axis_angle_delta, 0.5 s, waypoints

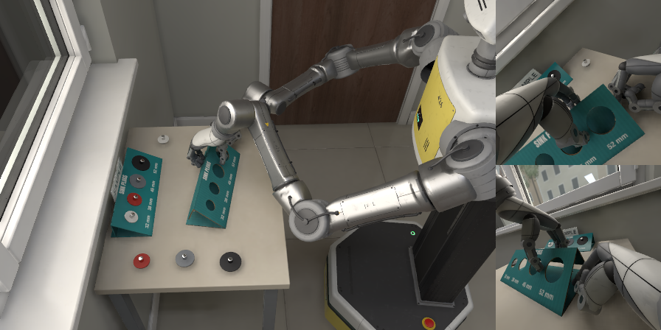R 690 -78 813, 2 80 -60, 96 14 22, 0, tips 22 47 87, 19 51 134, 7 47 80, -11 43 72. L 708 -3 853, -11 0 -99, -99 12 11, 49, tips 13 -16 134, 25 -83 135, 6 -81 136, -11 -84 131. Base. Camera 500 881 1838, 7 -66 -75, -99 -10 -1

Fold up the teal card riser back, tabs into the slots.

right position: 0.0 0.0 -1.5; rotation: -0.72 0.69 -0.05 1.4; thumb: 0.1 0.0 0.0; index: -0.1 0.1 0.0; middle: 0.0 0.0 -0.1; ring: 0.0 0.0 0.1
left position: 0.4 0.1 -2.1; rotation: 0.09 -1.00 -0.05 3.0; gripper: 3.7; thumb: 0.1 -0.4 0.0; index: -0.1 0.2 -0.1; middle: 0.0 0.1 -0.1; ring: 0.0 0.3 0.0
base: 0.0 0.0 0.0
